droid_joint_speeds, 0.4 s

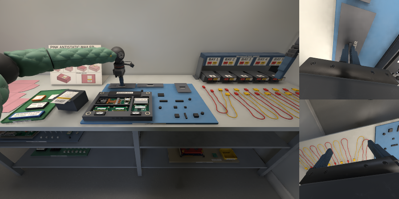R joints 6 110 16 119 -62 98 -147, 524 -511 1104, 0 0 -100, 0 100 0, 110. L joints 104 36 -105 83 -78 85 -45, 905 200 884, 0 0 -100, -100 0 0, 7. Torso joints 478. Head 0 33. Camera 149 -3 1256, 83 0 -56, 0 -100 0

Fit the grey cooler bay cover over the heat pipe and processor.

[0.00, 0.00, 0.00, 0.00, 0.00, 0.00, 0.00, 0.00, 0.02, 0.00, 0.02, -0.01, 0.01, 0.03, 0.00, 1.00, 0.000, 0.00, 0.00]
